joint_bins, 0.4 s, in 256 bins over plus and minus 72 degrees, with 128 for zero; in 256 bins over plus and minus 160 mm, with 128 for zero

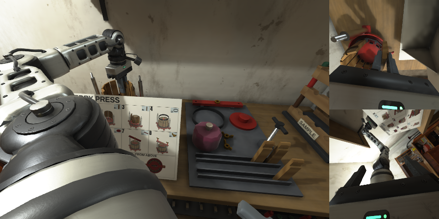R joints -11 11 -28 141 -90 72 66, 168 60 273, -25 96 11, -50 -3 -86, 110. L joints 95 108 -88 86 -92 97 -77, 231 640 210, 0 0 -100, -81 -58 0, 15. Torso joints 477. Base. Head 57 38. Camera 87 73 523, 43 66 -61, 84 -54 0

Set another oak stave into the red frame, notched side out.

128 128 128 128 128 128 128 255 129 133 121 104 127 121 97 0 128 128 128 128 128 128
